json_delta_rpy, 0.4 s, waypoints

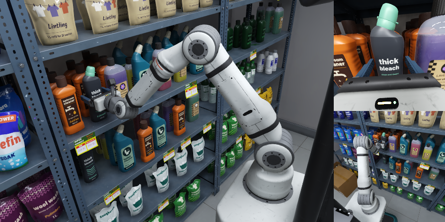R 772 116 469, 99 -14 -1, -14 -99 1, 89. Base. Camera -80 721 921, 54 -69 -49, -81 -58 -6

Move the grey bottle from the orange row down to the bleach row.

{"arm": {"position": {"x": -0.4, "y": 0.2, "z": 0.1}, "grip": 0.42}, "base": {"forward": 0.1, "left": 0.0, "turn_left": 0.0}}
